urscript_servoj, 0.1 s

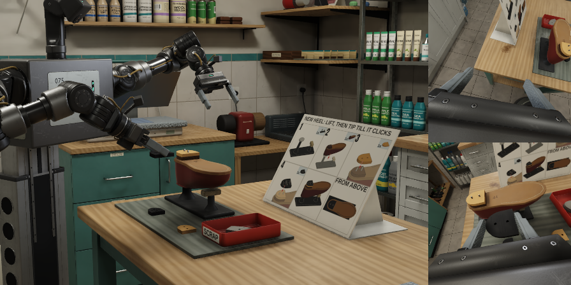R joints 73 41 -64 119 -53 -12 -87, 539 -65 190, 36 75 -56, 90 -43 0, 63. L joints 23 102 5 141 -64 2 -57, 420 421 280, 66 -17 -73, -36 -93 -10, 110. Torso joints 727. Camera 1592 -1290 466, -57 81 -16, 82 58 0
servoj([1.2774, 0.7190, -1.1181, 2.0849, -0.9203, -0.2037, -1.5154]) # right
rq_move(110) # right
servoj([0.4017, 1.7782, 0.0887, 2.4619, -1.1227, 0.0384, -0.9901]) # left
rq_move(0) # left
set_torso([0.727])

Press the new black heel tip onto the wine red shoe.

servoj([1.3387, 0.5800, -1.1391, 2.1031, -0.9759, -0.3004, -1.3813]) # right
rq_move(135) # right
servoj([0.4016, 1.7776, 0.0883, 2.4611, -1.1228, 0.0383, -0.9912]) # left
